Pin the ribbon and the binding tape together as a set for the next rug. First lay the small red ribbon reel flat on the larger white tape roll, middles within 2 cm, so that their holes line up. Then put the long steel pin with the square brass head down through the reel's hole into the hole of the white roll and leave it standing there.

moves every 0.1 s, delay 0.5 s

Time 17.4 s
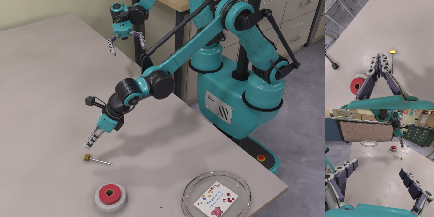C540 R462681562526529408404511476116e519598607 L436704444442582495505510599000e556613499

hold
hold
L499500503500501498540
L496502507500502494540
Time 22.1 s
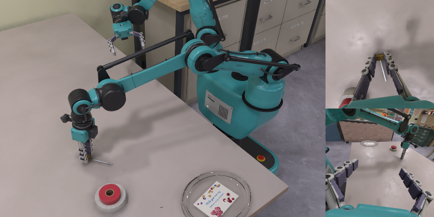C540 R462681561526529408404511476116e519598607 L428730455493600502528500596023e530649496

L516450479499490531500
L518456475500489533500
L519462473500489533500
L520467471500489534500
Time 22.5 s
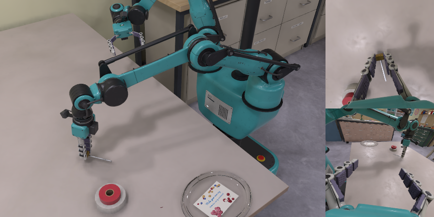C540 R461682561526529408404511476116e519598607 L429723454487599502526502597023e532644497

L521470470499489534500
L523473468499489534500
L524476467499489533500
L525479466500489533500
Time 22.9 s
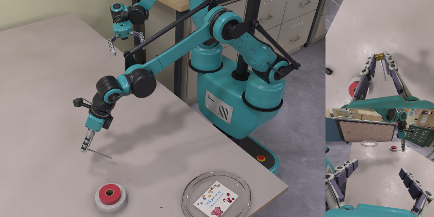C540 R462681562526529408404511476116e519598607 L433708447455589498513509599023e548621498

L526481464500488533500
L528483462500488533500
L530486459499488533500
L531491457499489531500
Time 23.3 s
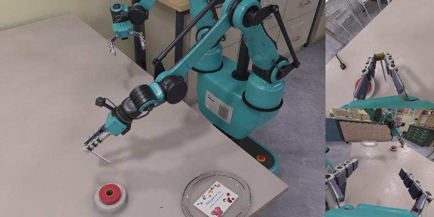C540 R462681562526529408404511476116e519598607 L439699438425566490497512599023e561610499

L531496457499490528500
L527502464500493521500
L521505472500496514500
L513504484500498507500
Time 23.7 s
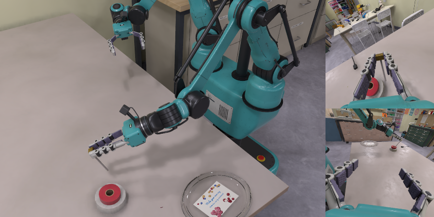C540 R462681561526529408404511476116e519598607 L447693426409534479480508598023e566609495

L507502492
hold
hold
hold
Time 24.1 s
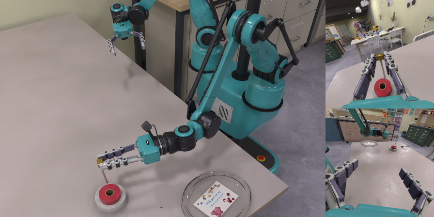C540 R462681561526529408404511476116e519598607 L457692413405506469469501595023e564617484

L501501500
L500504500
L500511500
L500516500500500499500
L500522500
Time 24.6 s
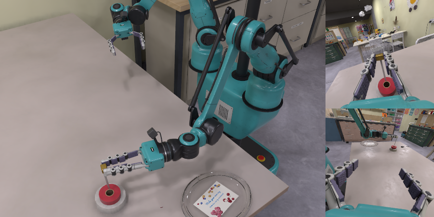C540 R462681561526529408404511476116e519598607 L459694410405503468468500595023e563620481

L499524500
L498524499
L497522499
L497518499
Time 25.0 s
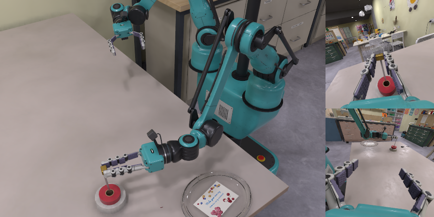C540 R462681561526529408404511476116e519598607 L459696410405503468468500595023e562622480

L497514499
L498510499
L499507500
hold
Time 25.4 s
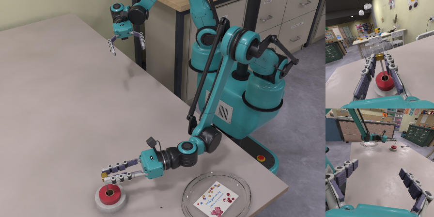C540 R462681561526529408404511476116e519598607 L458704410405503468468500595023e559627477

L501501500
hold
hold
hold
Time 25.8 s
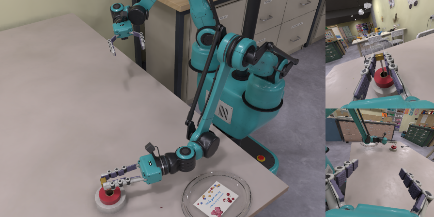C540 R462681561526529408404511476116e519598607 L457709410405503468468500595023e557632474

L501498500500500500540
L501498500500500500540
L501498500500500500540
L501498500500500501540
L501498500500500501534
hold
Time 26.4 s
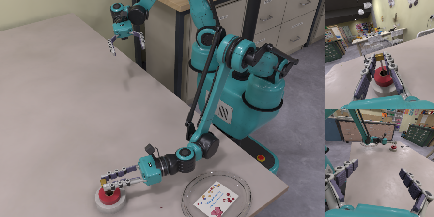C540 R462681561526529408404511476116e519598607 L457710410405504468468500595023e556633474

hold
hold
L502498501500500500520
L507498503
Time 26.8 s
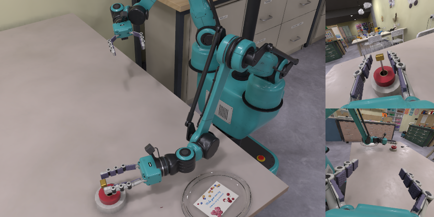C540 R462681561526529408404511476116e519598607 L457710410405504468468500595061e556633474

L515497506500500500535
L528492510
L539487513
L544481514
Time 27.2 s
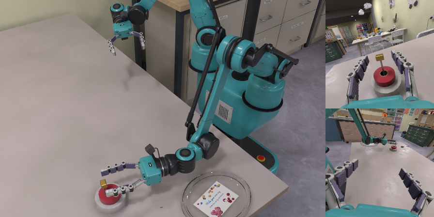C540 R462681561526529408404511476116e519598607 L457710410405503468468500595074e556633474

L542477513
L533477511
L523481508500500500500
L513488505
